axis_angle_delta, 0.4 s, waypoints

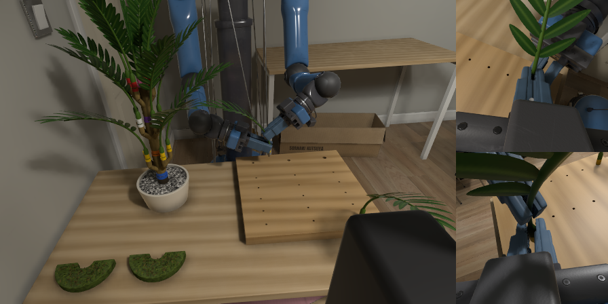R 553 11 803, 28 90 -34, 95 -30 -1, 12. L 555 10 849, 16 -82 -56, -98 -18 -1, 4. Base. Camera 1266 -165 1264, -84 6 -55, 11 99 -6

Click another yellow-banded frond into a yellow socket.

right position: 0.0 0.0 0.0; rotation: -0.45 -0.09 -0.89 0.1; gripper: 0.0
left position: -0.1 0.0 0.1; gripper: 1.8
base: 0.0 0.0 0.0
